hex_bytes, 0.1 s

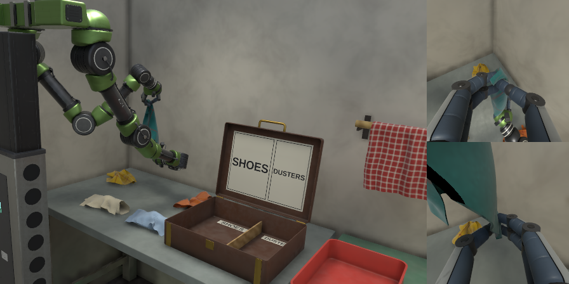R -287 552 1961, -37 12 92, 93 0 38, 0, tips 0 -4 146, 12 6 148, -12 6 147. L -318 260 1919, -23 70 68, 94 0 33, 0, tips 0 5 143, 12 -8 146, -12 -4 144. Base. Camera 1532, 1 23 97, 100 -5 0

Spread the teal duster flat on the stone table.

80E8127D17E07EF7DAFFF80080080080080080080080080081D7E08317D481B83AFFF800800800800800800800800800800800800
